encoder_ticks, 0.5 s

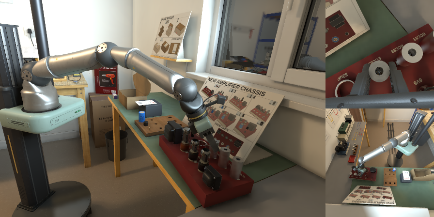R joints -7 69 -39 48 63 48 -48, 855 -62 94, 52 12 -84, 23 -97 0, 29. Torso joints 482. Base. Camera 818 -646 411, -24 91 -33, 96 28 6
1965,2833,1605,2597,2763,2591,1496,29,482,0,0,2048

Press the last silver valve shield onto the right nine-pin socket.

1965,2840,1596,2586,2759,2603,1511,0,481,0,0,2048
